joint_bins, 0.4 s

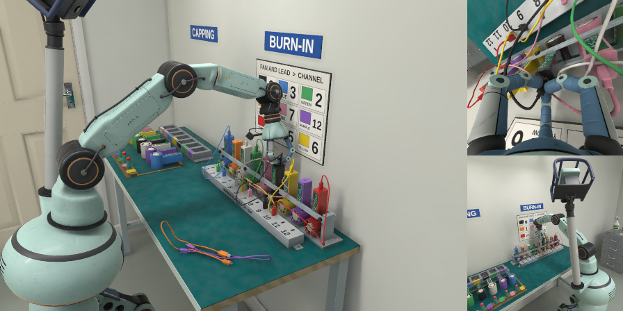R joints 0 39 61 -19 71 -25, 609 -80 166, 0 -32 -95, 85 50 -17, 6, tips 0 -13 132, 6 4 126, -10 8 133. Torso joints 208. Base. Camera -134 -1077 683, 45 81 -37, 87 -49 -1

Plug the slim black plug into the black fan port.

128 131 123 129 132 138 0 128 128 128 128 128 128 128 128 128 128 128 128 128
